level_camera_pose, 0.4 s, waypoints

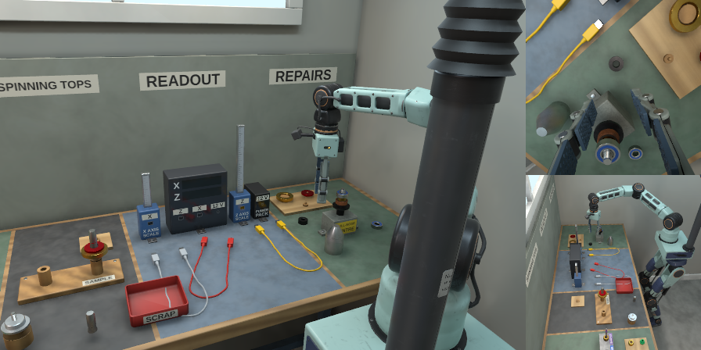R 186 505 1121, 0 100 1, 0 -1 100, 55. Base. Camera 621, 1 38 93, 100 -3 0
R547626530500600501500499600055 B500500500

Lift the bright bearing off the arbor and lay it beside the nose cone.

R562611524500600500534500594055
